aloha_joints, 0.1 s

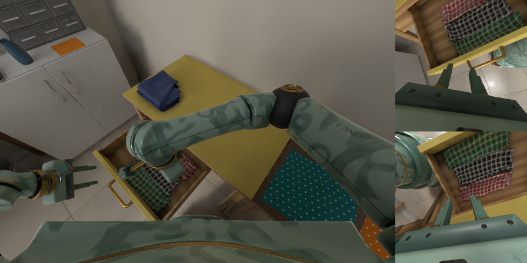R joints 80 -4 -95 108 106 -115 19, 297 82 855, 5 -1 -100, 75 66 4, 43. L joints 42 101 -87 134 41 -22 -10, 296 360 800, 39 -29 -87, -91 -22 -34, 39. Torso joints 286. Base. Head 0 58. Camera 156 0 1307, 53 0 -85, 0 -100 0
[0.733, 1.760, -1.511, 2.339, 0.714, -0.391, -0.183, 0.35, 1.404, -0.062, -1.665, 1.892, 1.851, -2.004, 0.338, 0.39, 0.286, 0.000, 0.000, 0.000, -0.001, 1.011]

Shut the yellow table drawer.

[0.811, 1.806, -1.671, 2.325, 0.436, -0.203, -0.193, 0.35, 1.443, 0.008, -1.654, 1.940, 1.881, -2.008, 0.351, 0.47, 0.286, 0.000, 0.000, 0.000, -0.001, 1.011]
